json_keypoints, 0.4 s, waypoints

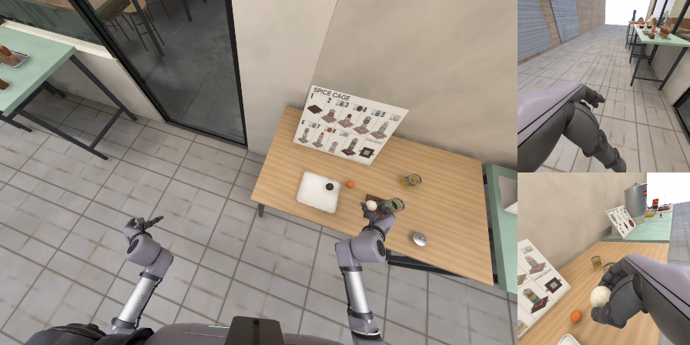R 383 -422 179, 74 2 -67, 3 -100 -1, 33, tips 15 21 124, 22 69 125, 5 68 126, -12 42 56, -28 39 51. L 258 475 109, 57 6 -82, 23 -97 10, 96, tips 15 12 123, 26 -105 124, 5 -106 125, -16 -106 122, -40 -102 103. Base. Camera 216 5 874, 36 3 -93, 9 -100 0
{"right": {"points": [294.5, -424.5, 259.5, 382.5, -395.4, 178.9, 383.9, -448.1, 178.7], "thumb": [15.1, 21.0, 124.3], "index": [22.5, 69.0, 125.0], "middle": [5.0, 68.4, 125.5], "ring": [-11.7, 42.3, 55.6], "little": [-27.6, 39.5, 50.9]}, "left": {"points": [189.4, 468.4, 207.0, 271.9, 419.1, 114.6, 244.7, 531.3, 103.2], "thumb": [15.0, 12.0, 123.1], "index": [25.9, -105.4, 124.4], "middle": [5.0, -106.2, 125.3], "ring": [-16.1, -106.4, 121.7], "little": [-39.7, -102.0, 103.2]}, "base": [0.0, 0.0, 0.000]}

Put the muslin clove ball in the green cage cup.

{"right": {"points": [297.5, -432.4, 269.1, 386.5, -412.9, 188.7, 386.6, -450.6, 188.5], "thumb": [15.9, 35.2, 121.4], "index": [21.5, 61.9, 123.3], "middle": [5.0, 60.1, 122.3], "ring": [-11.6, 42.4, 55.5], "little": [-27.4, 39.5, 50.8]}, "left": {"points": [189.3, 468.8, 207.2, 271.8, 419.8, 114.7, 244.5, 532.0, 103.6]}, "base": [0.1, 0.0, 0.000]}
